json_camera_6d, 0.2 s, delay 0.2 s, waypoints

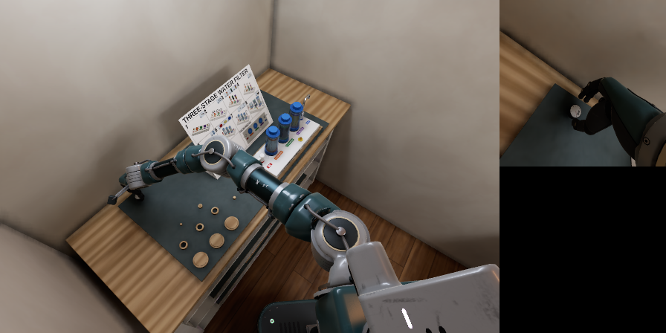R -440 101 1006, 0 57 82, -80 -50 34, 45, tips 15 17 125, 24 77 125, 6 77 125, -10 40 66, -21 39 60. Base. Camera 954, 0 -57 -82
{"arm": {"position": [-0.440, 0.101, 1.006], "rotation": [-0.602, 0.655, -0.457, -0.799, -0.495, 0.342], "gripper": 0.045, "thumb": [0.015, 0.017, 0.125], "index": [0.024, 0.077, 0.125], "middle": [0.006, 0.077, 0.125], "ring": [-0.010, 0.040, 0.066], "little": [-0.021, 0.039, 0.060]}, "base": [0.000, 0.000, 0.000]}

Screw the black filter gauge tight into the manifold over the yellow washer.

{"arm": {"position": [-0.440, 0.117, 1.032], "rotation": [-0.595, 0.659, -0.460, -0.804, -0.491, 0.336], "gripper": 0.034, "thumb": [0.015, 0.023, 0.125], "index": [0.024, 0.072, 0.125], "middle": [0.006, 0.072, 0.125], "ring": [-0.010, 0.040, 0.066], "little": [-0.021, 0.039, 0.060]}, "base": [0.000, 0.000, 0.000]}
